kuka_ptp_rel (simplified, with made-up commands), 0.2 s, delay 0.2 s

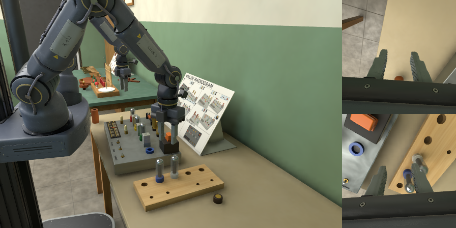R joints 9 37 6 104 -35 43 -20, 459 -237 147, 0 1 -100, 68 -73 -1, 42. L joints 35 20 0 114 -27 38 8, 342 421 162, 0 0 -100, 39 -92 0, 39. Torso joints 585. Base. Camera 292 -1012 538, 21 91 -35, 97 -22 1

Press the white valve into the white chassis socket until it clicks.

R: PTP_REL {A1 0.95, A2 0.65, A3 -0.61, A4 -1.24, A5 0.15, A6 0.16, A7 -0.64}
